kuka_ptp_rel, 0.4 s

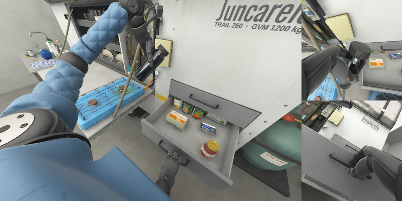R joints 15 4 -91 91 -80 -85 100, 331 93 883, 80 14 -58, 59 -2 81, 0, tips 17 38 122, 24 54 123, 6 51 123, -13 51 120. L joints 91 60 -53 101 82 -106 69, 489 342 1252, -15 -35 -92, -85 -43 30, 52, tips 18 -13 124, 27 -80 125, 6 -83 124, -16 -80 121. Torso joints 430. Head 38 42. Camera 105 54 1441, 59 46 -67, 61 -79 0

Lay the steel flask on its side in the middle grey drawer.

R: PTP_REL {A1 0.40, A2 -0.03, A3 -0.48, A4 0.28, A5 0.34, A6 -0.51, A7 -0.23}
R: GRIP(0.4)
L: PTP_REL {A1 3.80, A2 -8.98, A3 -15.23, A4 6.19, A5 -5.09, A6 1.40, A7 4.67}
L: GRIP(37.3)
SET_torso({t1 -1.4})
